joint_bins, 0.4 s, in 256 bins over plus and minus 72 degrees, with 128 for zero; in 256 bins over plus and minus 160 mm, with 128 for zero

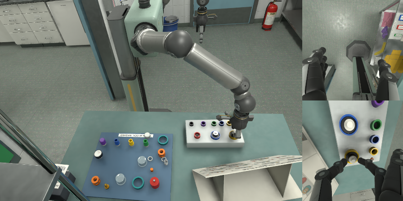R joints -48 132 4 80 -35 41 26, 530 -538 100, 1 15 -99, -7 99 15, 26, tips 0 -23 145, 23 99 133, 0 21 147, -23 100 132. L joints 130 39 -109 135 -73 26 -86, 381 155 236, 0 0 -100, 0 -100 0, 126, tips 0 76 145, 23 -74 147, 0 -74 147, -23 -74 147. Torso joints 768. Base. Camera 312 -1157 945, -19 68 -71, 98 14 -12

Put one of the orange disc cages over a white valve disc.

160 116 103 147 120 119 113 100 128 123 128 128 128 129 128 134 128 128 129 128 128 128 128 128 128 128 128 255 128 128 128 128 128 128 128 128 128 128 128 128 128 128 128 128
